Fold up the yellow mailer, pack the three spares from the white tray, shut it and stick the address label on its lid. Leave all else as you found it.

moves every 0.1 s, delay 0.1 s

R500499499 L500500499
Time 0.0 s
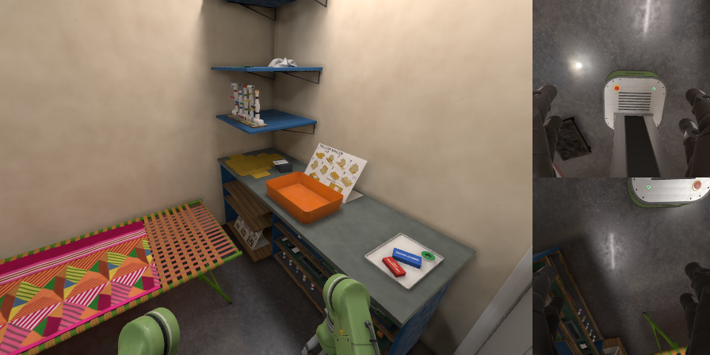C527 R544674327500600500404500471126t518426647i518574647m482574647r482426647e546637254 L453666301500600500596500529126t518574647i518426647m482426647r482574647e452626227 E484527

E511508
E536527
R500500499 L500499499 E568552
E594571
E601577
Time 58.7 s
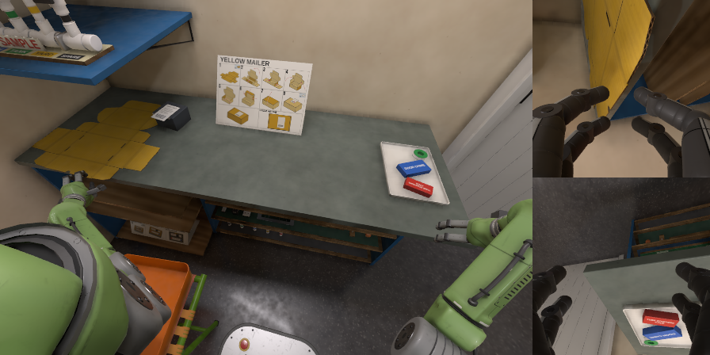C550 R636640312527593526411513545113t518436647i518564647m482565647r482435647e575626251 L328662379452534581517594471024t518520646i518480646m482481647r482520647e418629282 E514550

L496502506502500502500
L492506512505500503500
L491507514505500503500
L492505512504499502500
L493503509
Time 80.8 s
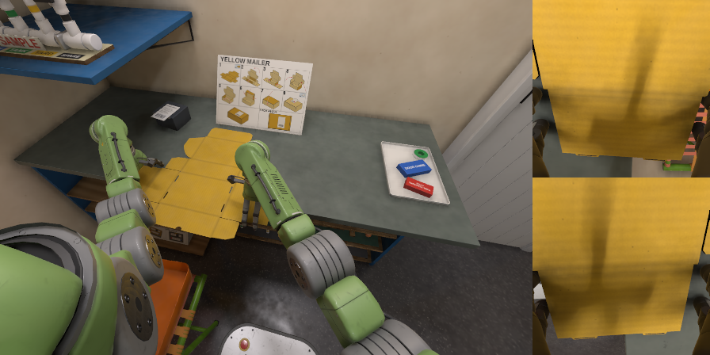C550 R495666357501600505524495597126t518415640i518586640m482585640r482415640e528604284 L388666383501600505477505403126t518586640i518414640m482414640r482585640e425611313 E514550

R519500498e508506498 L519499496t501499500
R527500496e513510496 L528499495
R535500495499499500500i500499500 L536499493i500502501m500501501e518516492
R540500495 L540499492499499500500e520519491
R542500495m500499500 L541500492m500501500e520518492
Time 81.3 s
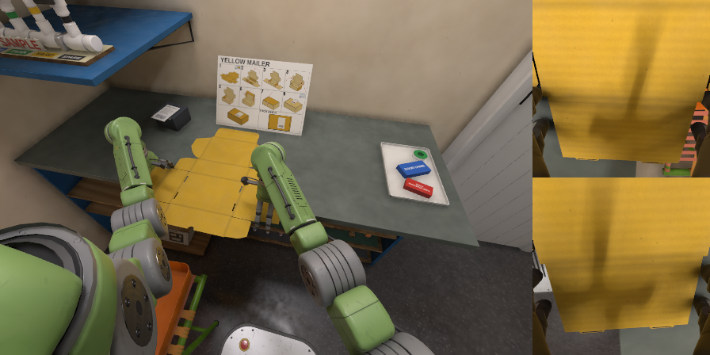C550 R508666356501600505522495597126t518415640i518585639m482586640r482415640e536609280 L400666381501600505477505403126t518585640i518415640m482415640r482585640e433619309 E514550

R542500495 L542500493
R542500495500499500500 L541500492
R542500495i500499501m500499501 L541500492499499499500
R541500495 L542500492
R541500496499500499500 L542500492
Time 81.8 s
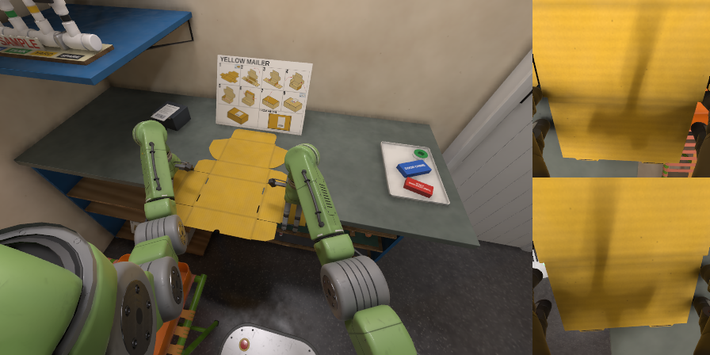C550 R530666354500600505521495598126t518415640i518585639m482585640r482415640e546613275 L422666378501600505479505402126t518585640i518415640m482415640r482585640e443625303 E514550

R542500495499499499500 L541499493499500500500
R542500495m500498501 L541499494
R541500494 L542500494m500500501
R541500494 L542500493m500500501
R541500493 L541500493m500500501
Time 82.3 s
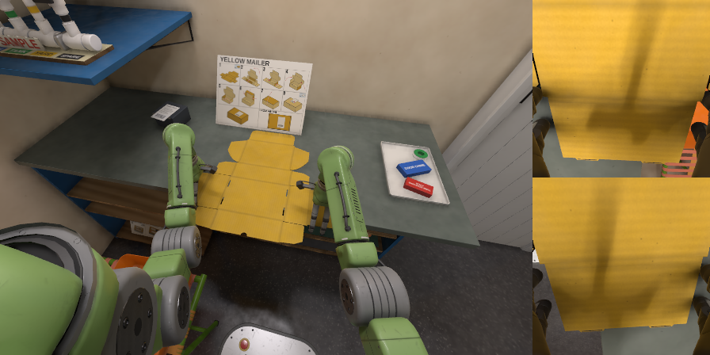C550 R551666352501600505520495598126t518415640i518585640m482585640r482415640e553614273 L443666375501600504479504402126t519585640i518415640m482415640r482585640e453627299 E514550

R541500494 L541500494m500501500
R541501494 L541500494
R541501494e508499501 L541500494e515503498
R541500493e515502501 L541500494e509502501
R540500494 L540500495t500500499
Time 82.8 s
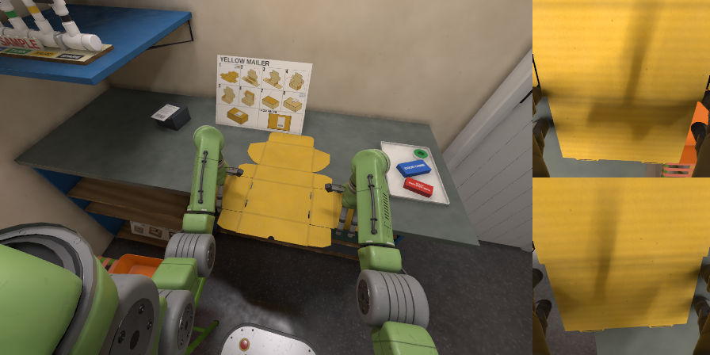C550 R573666350501600505520495598126t518415640i518585640m482585640r482415640e561614271 L465665373501600504479504402126t519585640i518415640m482415640r482585640e461628297 E514550

R537500495i500499501 L538500495
R530500495 L531500495t500499500
R522500496 L522500496
R511500497 L511500498i500505503m500504502r500495503
Lt500496503i500510505m500509505r500489505
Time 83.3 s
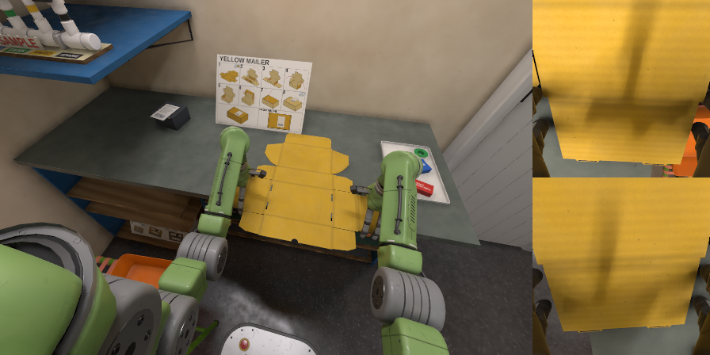C550 R589665348501600505520495598126t518415640i518585640m482585640r482415640e566614272 L481665371501600504479504402126t518585639i518415640m482415640r482585640e466627296 E514550

R500500499 L500500499t500494503i500513505m500512505r500487505
L500500499t500495502i500510504m500508504r500493503
Li500508504m500505503r500497502
L500501498t500499501i500506503m500501501r500500501
R499500496 L499501496t500500501i500505503m500499500r500501500
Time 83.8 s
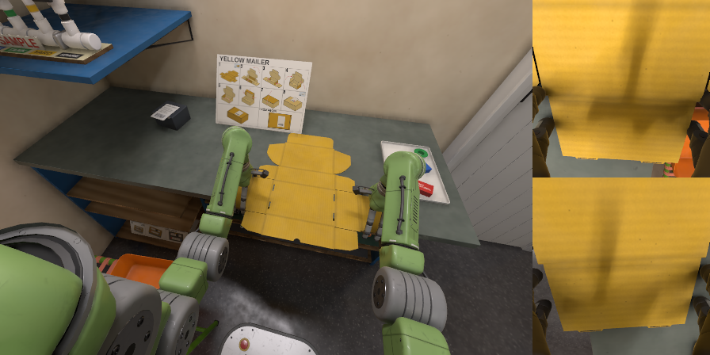C550 R589665348501600505520495598126t518415640i518585640m482585640r482415640e566614272 L481665371501600505479505402126t518583641i518417641m482419642r482580643e466627296 E514550

R499500494i500498501 L498501494t500501500i500504502m500499499
R499500494 L498501494m500499499
R499500496 L498501495i500503501m500501500
Lr500501499
R500495499i500497501 L499496499m500501500
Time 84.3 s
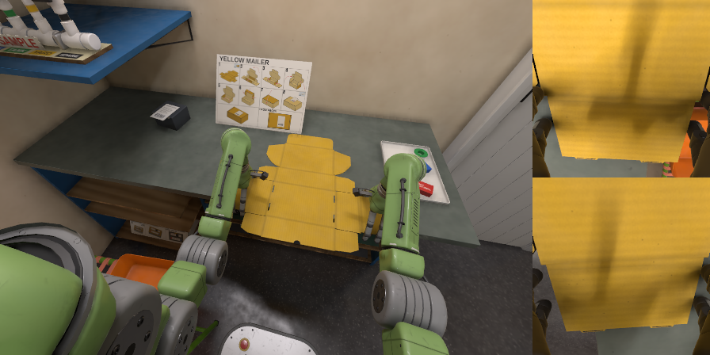C550 R589665346501600505520495598126t518415640i518586640m482585640r482415640e566615270 L481665369501600504479505402126t518584640i518416640m482417641r482580643e465627294 E514550

R502485501 L498486502t500501500i500499500m500498499r500505497
R503481501i500499500 L497482502
R502488500i500501499m500501499 L498487501i500498499
Ri500502499
hold
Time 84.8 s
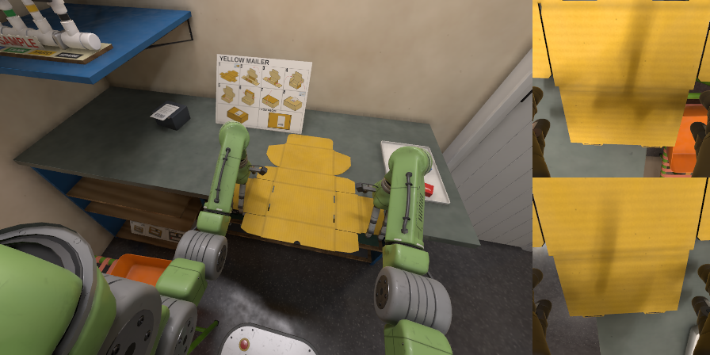C550 R590660346501600504520496598126t518415640i518584640m482584640r482415640e566612271 L480659369501600504479504402126t518585640i518415640m482415640r482585640e465624296 E514550

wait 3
R499499499
hold
R499499499
hold
hold
R494490503500492500500t500505504i500496503m500497503r500506504 L502491496501500500500t500493504i500506503m500505503r500494503
R487483506500484500500t500511506i500490506m500491506r500511506e499496505 L505484491503500500500t500487506i500511506m500511506r500489506e501490491
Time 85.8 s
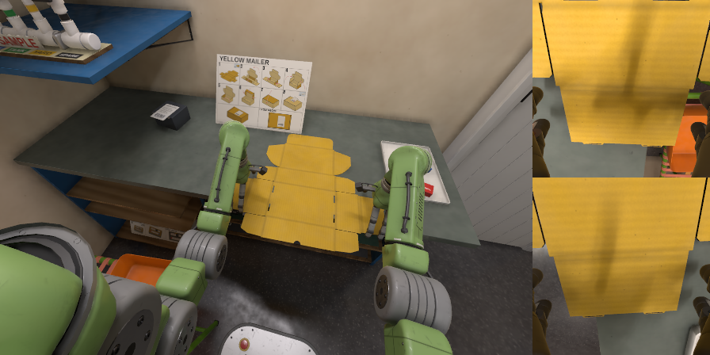C550 R589659347501600504516496599126t518416641i518584640m482585640r482416641e566611272 L480658369501600504479504402126t518583641i518416641m482416641r482584641e465623295 E514550

R482487508499478500500t500512506i500489507m500489507r500513506e496496510 L511487483505500499500t500487505i500512506m500512506r500488506
R480495509499474500500t500510503i500488504m500487505r500513503 L515494476506499498500t500491503i500510504m500511504r500490504
R479499510499473500500t500506501i500488502m500487502r500510501 L518499473507499498500i500509502m500509502r500491502
R480499510500473499500t500504500i500494500m500493500r500505500 L518499473507500498500i500512500m500511500r500488500
R479500510500473499500t500503500i500495500m500496500r500503500 L518499473507500498500t500497500i500512500m500512500r500488500
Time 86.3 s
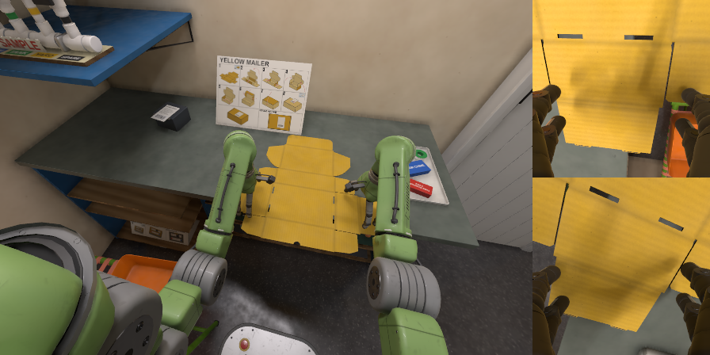C550 R578657352500600503470497595120t518431647i518567647m482567647r482434647e563611277 L489656358504599516480517403119t518569647i518434647m482434647r482566647e466628281 E514550

R479499511500473500500t500503500m500498500 L518499473507500498500t500494500i500511500m500511500r500489500
R479499510499473500500t500503500 L518500473507500498500t500490500i500512500m500512500r500489500
R479500510499473500500t500501501i500496501m500496501r500504501 L518500473507500499500t500491500i500512500m500512500r500489500
R479500510500473500500t500507502i500487502m500487502r500513502 L518500473507500499500t500491500i500511500m500512500r500489500
R479499510500473500500t500501500i500497500m500497500r500503500 L518500473507500498500t500492499i500510500m500510500r500489500
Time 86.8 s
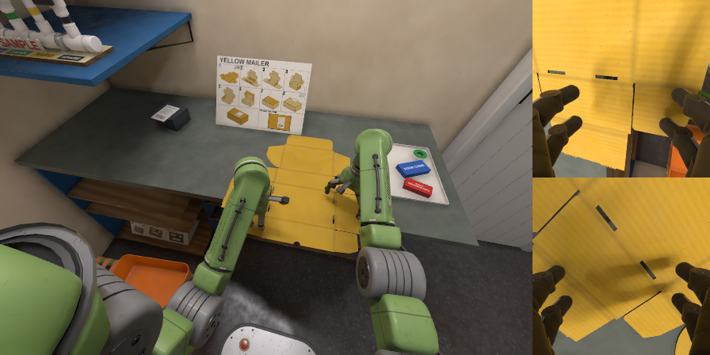C550 R567657358499600501427499569109t518436648i518560648m482561648r482440648e559611282 L499656344506595530481531407089t518557647i518452647m482452647r482548647e464634266 E514550

R479499510500473500500i500504499m500504499r500496499 L518500473508500498500t500491499i500505500m500505500r500495500
R479499510500473500500 L518500473508500498500t500491500i500504500m500504500r500496500
R479499510500473499500t500499499 L518499473507500498500t500490500
R481499509500475499500 L517499475506500498500t500497500i500510499m500510499r500490499
R488499506500484500500 L511500484504501499500t500501500i500501500m500501500r500499500
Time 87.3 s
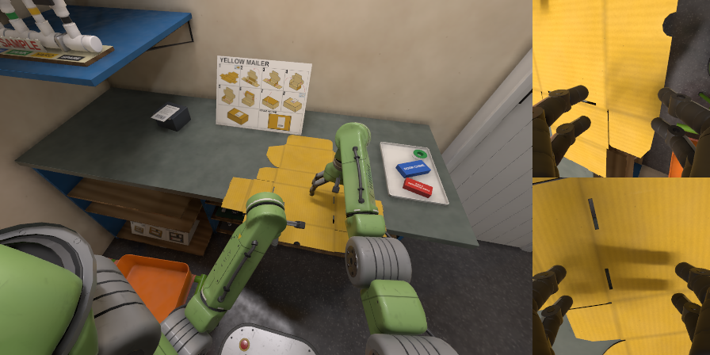C550 R556657364500600500403500525113t518436647i518564647m482565647r482436647e554609288 L508655331509590543482544412067t518543647i518460647m482461646r482540647e458637254 E514550

Lt500498500
L501499499500500499500
Lm500498500
L500499499500500500500
L499500499
R500504499e500506501 L499508499e500500499
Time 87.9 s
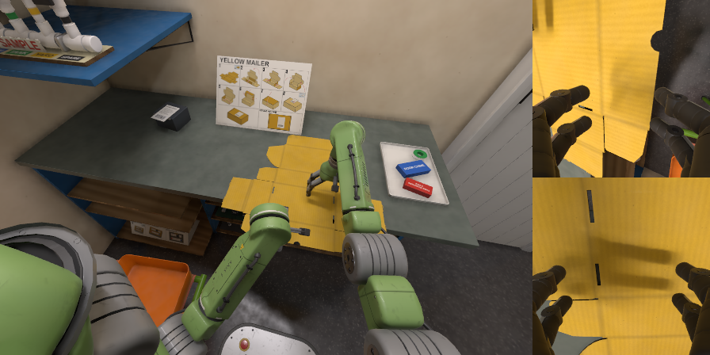C550 R555657365500600500402500520113t518436646i518564647m482565647r482436647e554609289 L510656330509589544482545413066t518541647i518460647m482459647r482541647e457637253 E514550

R500512499 L500523499e494504494
R500516499 L501530501
R500513499 L502527505
R500510499 L502515510
R500509499 L503501513
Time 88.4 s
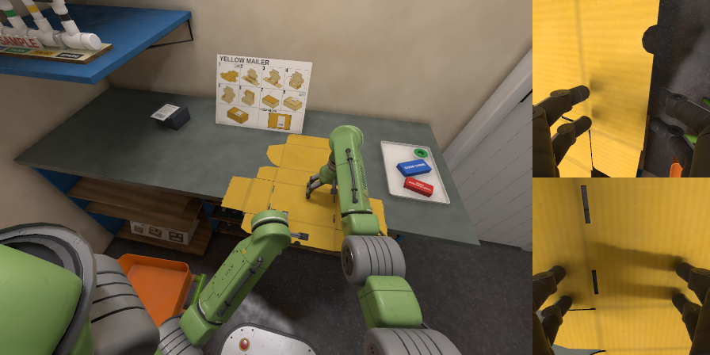C550 R555662365500600500402500520113t518436646i518564647m482565647r482436647e554612289 L510666331509589544482545412066t518541647i518460647m482459647r482541647e456638252 E514550

R500510498 L503487512500500500500
L502476508499500500500
L501471507498500500500
L502469511497500501500t500497500
L504470516497500501500t500495500
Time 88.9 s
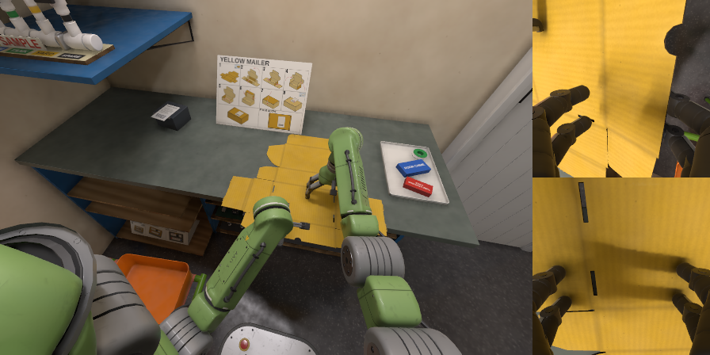C550 R556662366500600501402500521113t518435646i518565646m482565647r482435646e555612290 L511657337509590543482544412069t518545647i518460647m482459647r482541647e462635260 E514550

R500510497499499500500 L505473520497499500500
Ri500500501r500500501e500504498 L506478524497499500500t500494500e520488529
L507482528496500501500t500496499i500506499m500506499r500493499e520487530
Rm500499500 L507489530496500501500t500493499i500513498m500513498r500483497e518486531
L507495531495500501500t500489498i500518497m500518497r500477496e516487531
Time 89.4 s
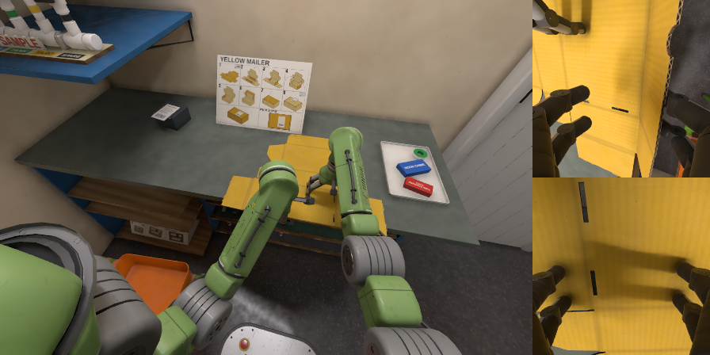C550 R556662366500600501402500521114t519435646i518565646m482565647r482435647e555612290 L514647349508593537481538409065t518543647i518462646m482462646r482543647e472629275 E514550

R500510497 L506502530495500501500t500493500i500509499m500509499r500485498
Rt500500501 L506506527495500501500t500492500i500506500m500506500r500487499
Rr500502501 L506510523495500501500i500501501m500501501r500492500
Ri500498501 L505511520496500500500t500497500i500499501m500499501r500494500
L503510514498500500500t500501500i500497501m500497501r500497500
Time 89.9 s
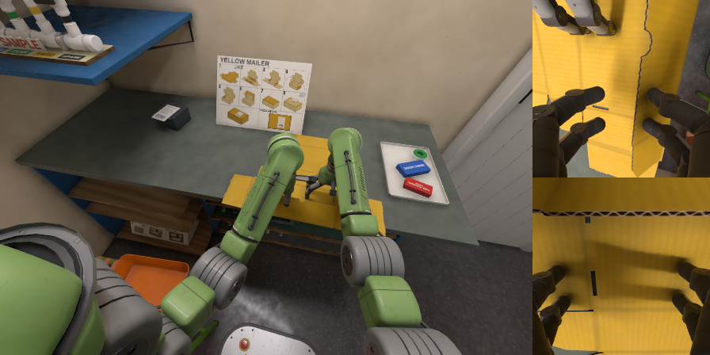C550 R555663366500600501402500521115t519435647i518566646m482565646r482434647e554612290 L517650363506596526481527406040t518531646i518475645m482475645r482533646e478624288 E514550

L501506506t500507500i500487501m500487501r500505500
Ri500497501r500503500 Lt500506500
Li500490501m500490501r500503501
Li500495500
Ri500496501 Lt500502500i500497500m500497500
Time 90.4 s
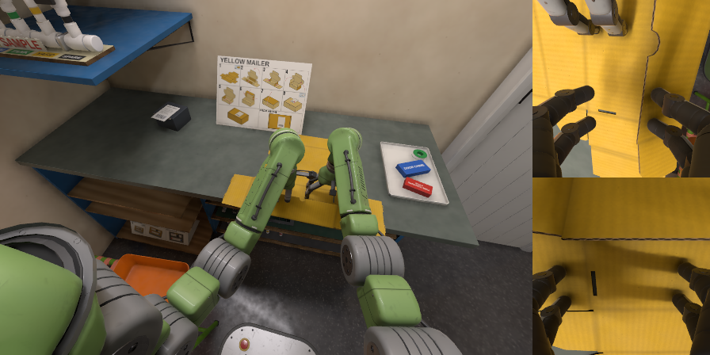C550 R555663366500600500402500520115t519435647i518566646m482565646r482435646e554612290 L517650365505597525481526405059t518538646i518463647m482463646r482538645e479623290 E514550

Rt499501500m500499501
Lr500502501
Ri500495501r500502501
Li500499500
hold
Ri500495501
Rt500501500
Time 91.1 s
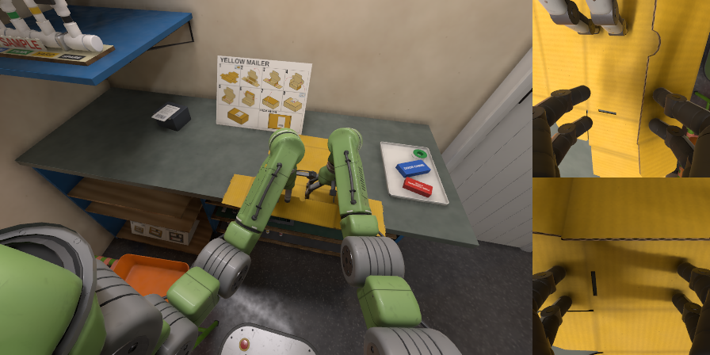C550 R555663366500600501402500520114t518435646i518565646m482565647r482435647e554612290 L517651365506597525481526405063t518540646i518460646m482460646r482539645e478623290 E514550

hold
Ri500495501
hold
Ri500494501
Rm500499500r500501501
hold
Ri500495502
Ri500495502
hold
L499500493502500500500
L496492481505500499500
Rm500501500 L494487471508500498500t500501501
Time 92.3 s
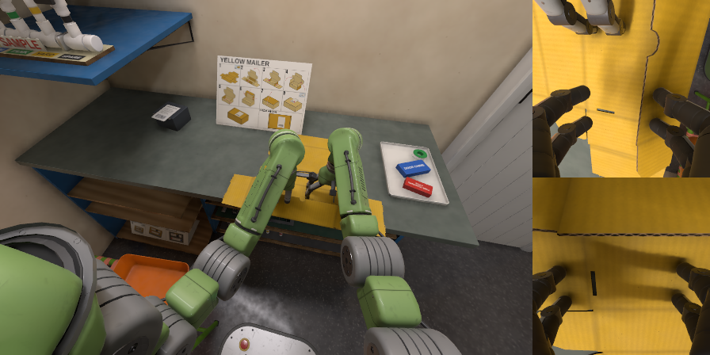C550 R555663366500600501402500520113t518436647i518565647m482564647r482435647e554612289 L516649362506596528481529406063t518540646i518460646m482460646r482540646e477624286 E514550

Rt500499500 L493488465508500498500t500493500i500512500m500512500r500488500
L493496464507500499500t500492500
Rr500502500 L493503465505500499500
L493496475503500500500t500506500i500492500m500492500r500508500
Rm500499500 L490476491t500505500i500491500m500491500r500508500e498495499
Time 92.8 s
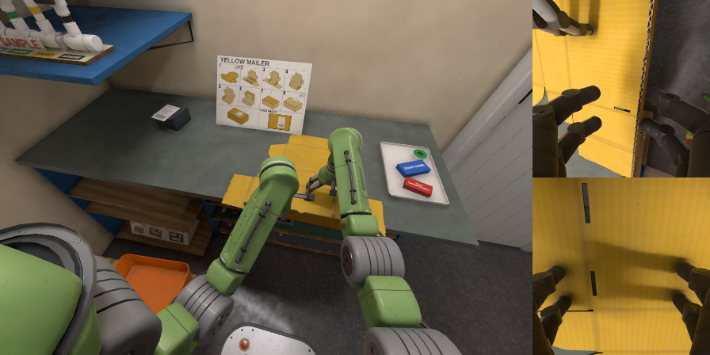C550 R555663366500600501402500520114t518435646i518565647m482565647r482435646e555612290 L513645345508592539482540410049t518534646i518469647m482470647r482531646e469630269 E514550

Rt500501500r500502501 L485464507497498498500t500507500i500490500m500489500r500510500
L479465520493496493500
L474476527488493488500i500497500
L474491530484490483500
R500504497 L475500532482488480500
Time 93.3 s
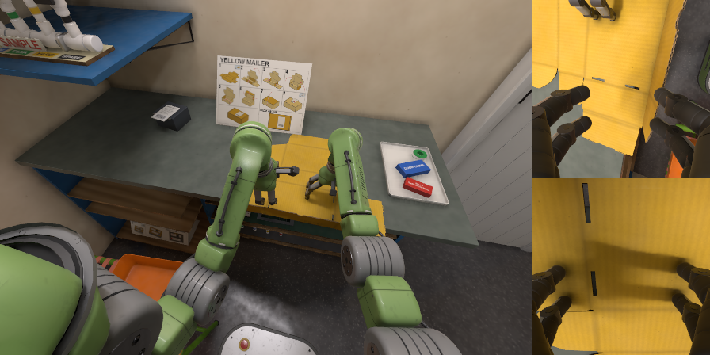C550 R555663366500600501402500520114t518435646i518565647m482564647r482435646e554612290 L502632355521594525497527404065t518541646i518460647m482459647r482541646e467617280 E514550

R501494497 L475504532481487479500
R496485497499492500500 L475504531482487479500
R487481498500478500500i500499500r500500501 L475504529482487479500
R478486497500466500500i500503499r500499500e495497503 L475504528482486479500e478479530
R475492497500460500500i500504499e489503503 L477506528482486479500
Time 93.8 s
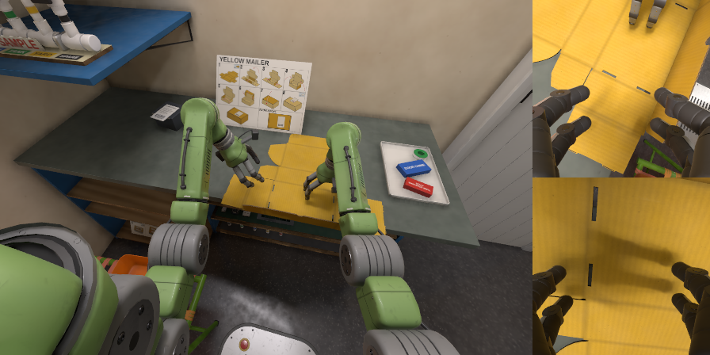C550 R550657364500600500400500491110t518436646i518561648m482564647r482436647e552611289 L489634370554584502523487404066t518541646i518460647m482459647r482541646e456606296 E514550

R474496498500457500500 L484509528482485480500
R474499498500456500500 L491513527482483481500
R474497499500456500500 L498515524482482483500
R474498497500457500500 L504517521482481485500
R474497497500457500500e493500502 L509518520482480485500e494511513
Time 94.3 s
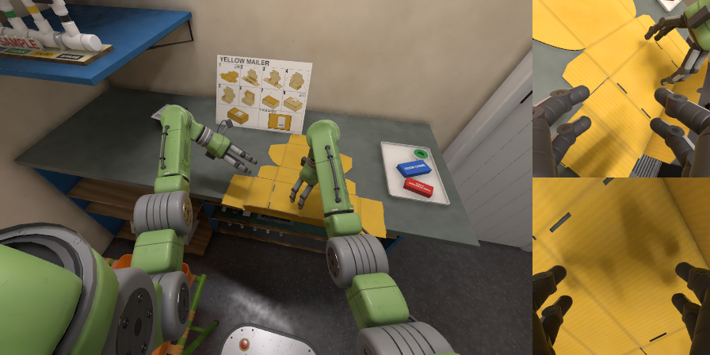C550 R536656363500600500438500422112t518436647i518564647m482564647r482436647e546613289 L485640384580560497538445425066t518541646i518460647m482459647r482541646e448602309 E514550

R474497497500457500500 L511519519482479486500
R480497498500466500500 L512520518482479486500
R491499499500483501500 L513520519482479486500
Re500499502 L511518514486484490500e501513503
L508509506493492496500
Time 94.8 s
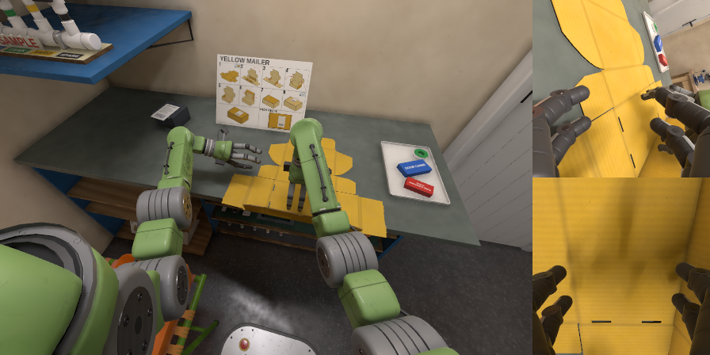C550 R528654363500600500480500402112t518436647i518564647m482564647r482436647e542612289 L490647395591539510540417462066t518541646i518460647m482459647r482541646e447606314 E514550

hold
L502500498501499500500
hold
L501500498
hold
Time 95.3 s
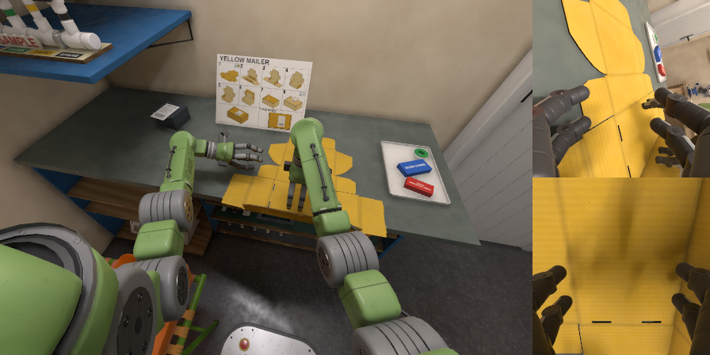C550 R528654363500600500480500402112t518436647i518564647m482564647r482436647e542611290 L491648396591539512540416464066t518541646i518460647m482459647r482541646e447608313 E514550

hold
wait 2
R501499497 L502499497
hold
hold
R501499499
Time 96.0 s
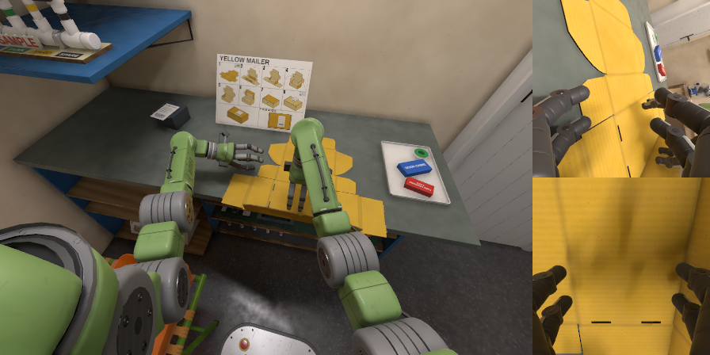C550 R528654363500600500480500402112t518436647i518564647m482564647r482436647e542612289 L491648395591539512541416464066t518541646i518460647m482459647r482541646e447608313 E514550

hold
R501501498 Lt500497500i500503500m500503500r500497500
R500510497500501500500 L501503502500501500500t500495500i500505500m500505500r500495500
R500519495500503500500 L502508505500502501500t500495500i500505500m500505500
R500519495 L503510506500502501500t500495500i500504500m500505500r500495500
R500514496 L503509504500502500500t500494500i500510499m500509499r500491499
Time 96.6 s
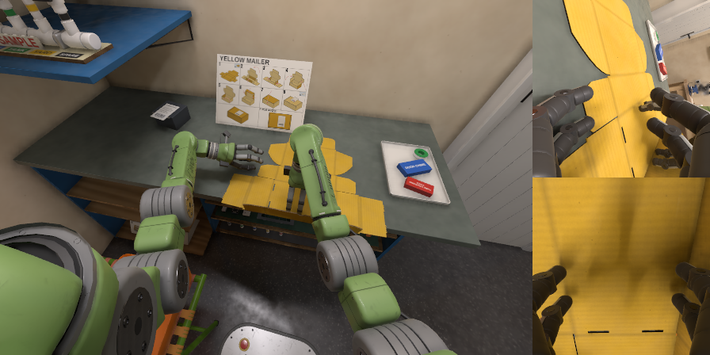C550 R528660362500600500477500403112t518436647i518564647m482564647r482436647e542615288 L492651397592539510540416464055t518536646i518464647m482464647r482536646e447606317 E514550

R499506497504500499500 L502505501t500499500i500502500m500502500r500498500
R500500496508500498500
R500499494510500497500 Lt500501500
R500499494511500497500
R500499494512500497500m500501500 Li500499500
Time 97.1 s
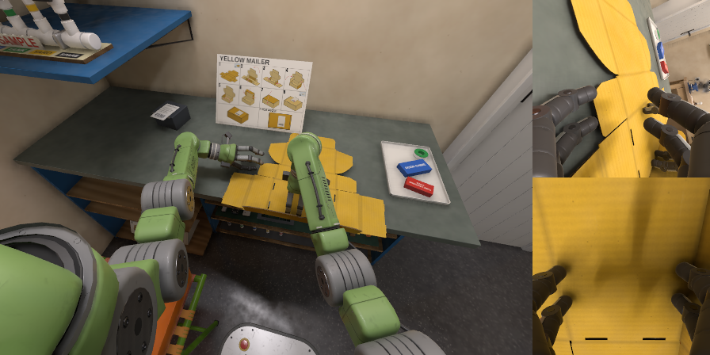C550 R528660361503599513478513403112t518436647i518564647m482564647r482436647e542621281 L492653398592539509539416463051t518534646i518467647m482466646r482534646e447605319 E514550

R500500494512500497500
R499501494512500497500t500499500i500501500
R500501494512500497500e500511486 L503499499e501504500
R500503496508500498500m500502500e500507487 L514498496500502499500e506508499
L526498493500504496500
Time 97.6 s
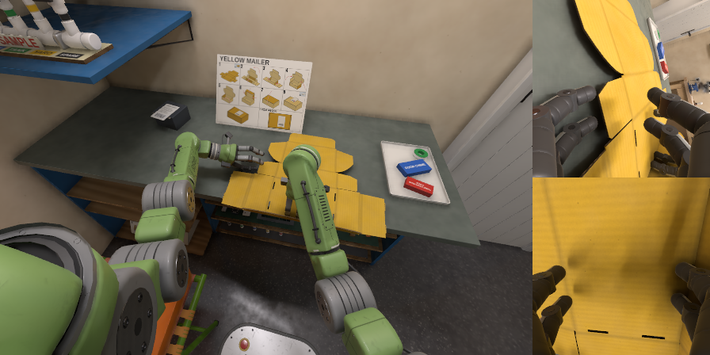C550 R528658360507595529478530407113t518435646i518564647m482563647r482436647e542627273 L494652398592538508538416463052t518534646i518466647m482466646r482534646e448607319 E514550

Ri500502499 L532499491500505495500
R501504498m500503500 L532499491501505495500
R501502498502500499500i500501500 L530498491501504496500
L527498492500503497500
Ri500499500 L522499493
